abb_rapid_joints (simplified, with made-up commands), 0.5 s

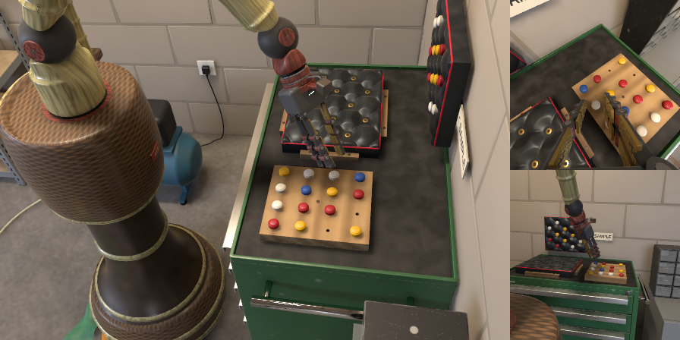R joints 5 22 22 98 -54 18 -100, 704 -127 73, 41 -29 -87, -59 -81 0, 36. Torso joints 334. Camera 770 -910 899, -20 64 -74, 98 18 -11
MoveAbsJ [4.8,22.2,22.3,97.7,-54.1,18.5,-99.8], v10, fine, tool0;
g_MoveTo 35.7;
Set_torso [334.0];

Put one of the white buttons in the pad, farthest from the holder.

MoveAbsJ [4.8,22.3,22.2,97.7,-53.9,18.6,-100.0], v10, fine, tool0;
